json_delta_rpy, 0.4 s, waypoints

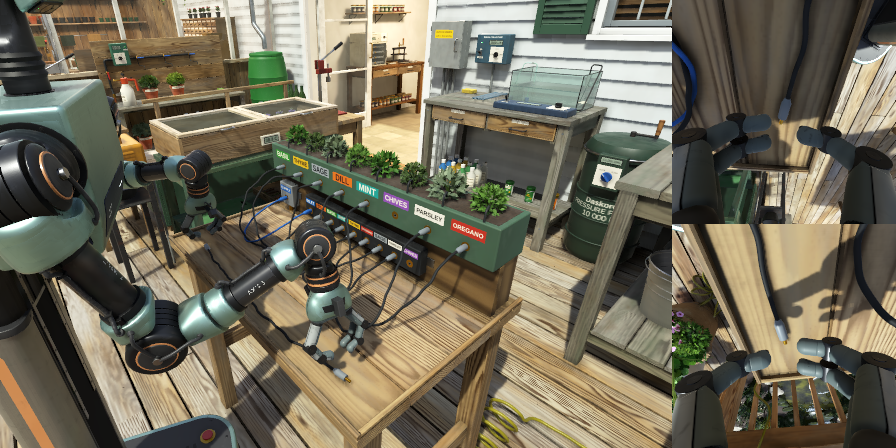R 474 -259 56, 9 -24 -97, 96 27 2, 24, tips 0 -21 129, 12 20 130, -12 20 130. L 255 344 54, -5 16 -99, -93 -36 -1, 24, tips 0 21 129, 12 -20 130, -12 -20 130. Base. Camera 296 -778 629, 29 84 -47, 94 -34 -3

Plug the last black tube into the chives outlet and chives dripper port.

{"right": {"position": {"x": -4.1, "y": 0.0, "z": -55.5}, "rotation": {"roll": -1.7, "pitch": 1.7, "yaw": 10.8}, "grip": 0.20, "thumb": {"thumb_x": 0.0, "thumb_y": -0.1, "thumb_z": 0.1}, "index": {"index_x": 0.0, "index_y": 0.3, "index_z": 0.2}, "middle": {"middle_x": 0.0, "middle_y": 0.6, "middle_z": 0.0}}, "left": {"position": {"x": -1.6, "y": -0.9, "z": -54.5}, "rotation": {"roll": 1.2, "pitch": 2.2, "yaw": -11.5}, "thumb": {"thumb_x": 0.0, "thumb_y": -0.1, "thumb_z": 0.0}, "index": {"index_x": 0.0, "index_y": -0.3, "index_z": -0.2}, "middle": {"middle_x": 0.0, "middle_y": 0.1, "middle_z": 0.1}}}
